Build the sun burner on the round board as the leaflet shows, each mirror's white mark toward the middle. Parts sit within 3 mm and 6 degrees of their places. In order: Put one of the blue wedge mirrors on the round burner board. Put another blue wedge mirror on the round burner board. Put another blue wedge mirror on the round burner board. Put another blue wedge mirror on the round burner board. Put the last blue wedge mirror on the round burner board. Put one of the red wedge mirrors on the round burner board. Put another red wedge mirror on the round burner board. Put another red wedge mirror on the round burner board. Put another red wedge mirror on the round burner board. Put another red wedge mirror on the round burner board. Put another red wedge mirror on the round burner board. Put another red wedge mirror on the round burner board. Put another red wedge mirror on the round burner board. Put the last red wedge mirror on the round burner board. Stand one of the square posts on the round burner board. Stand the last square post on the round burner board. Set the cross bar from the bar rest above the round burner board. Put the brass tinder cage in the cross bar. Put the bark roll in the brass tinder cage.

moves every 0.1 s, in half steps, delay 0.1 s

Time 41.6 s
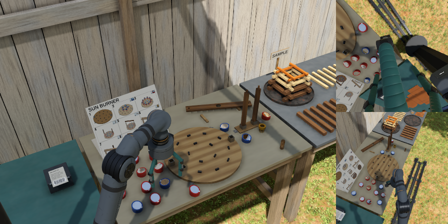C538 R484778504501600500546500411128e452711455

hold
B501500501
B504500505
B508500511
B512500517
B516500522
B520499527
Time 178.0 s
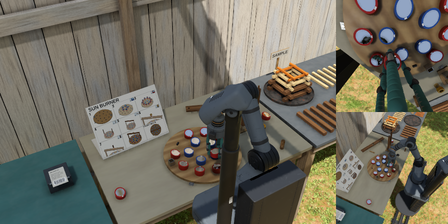C538 R551828588499600500448499585052e570711553

R576522507
R548530504500502500500
R523526503e513516510
R508518503
R500508500501500499500
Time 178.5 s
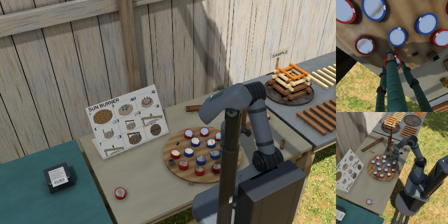C538 R566835590499600499451500587052e579714556

R500504500
hold
R500500500
hold
hold
R500510497
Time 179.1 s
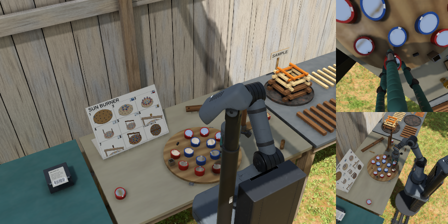C538 R566835590500600500451500587052e579715556

R499522496
R500524497
R500520500
R501516499
R500512500
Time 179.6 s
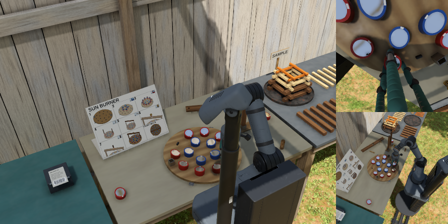C538 R566840589500600500451500587052e578717559

hold
R500502500
hold
hold
R500502500500502500512
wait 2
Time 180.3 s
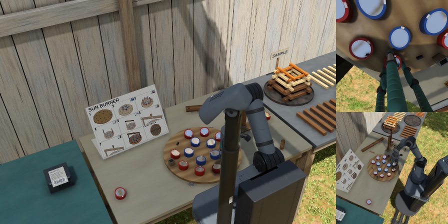C538 R566841589500600500452500588053e578718560

hold
hold
hold
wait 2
R500478500
R500452500
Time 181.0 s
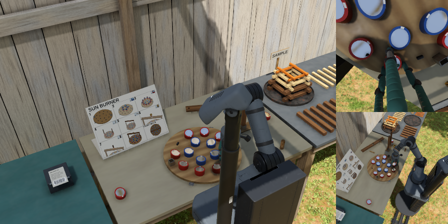C538 R566842589500600500452500588064e578718560

R497432497
R490426496
R463440488
R434462478
R410486467
